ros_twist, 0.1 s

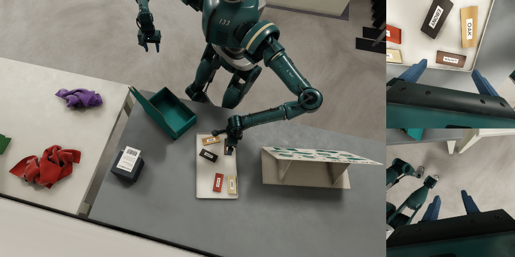R 330 -248 182, 0 0 -100, 71 -70 0, 50. L 338 392 75, 1 -1 -100, -72 -69 0, 108. Base. Camera 776 663 1289, -26 -33 -91, -77 64 -1

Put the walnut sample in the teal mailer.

right_twist: {linear: {x: 0.000, y: 0.000, z: 0.000}, angular: {x: 0.00, y: 0.00, z: 0.00}}
right_gripper: {position: 0.050}
left_twist: {linear: {x: -0.023, y: 0.019, z: -0.165}, angular: {x: 0.00, y: 0.01, z: 0.08}}
left_gripper: {position: 0.109}
cmd_vel: {linear: {x: 0.000, y: 0.000}, angular: {z: 0.00}}
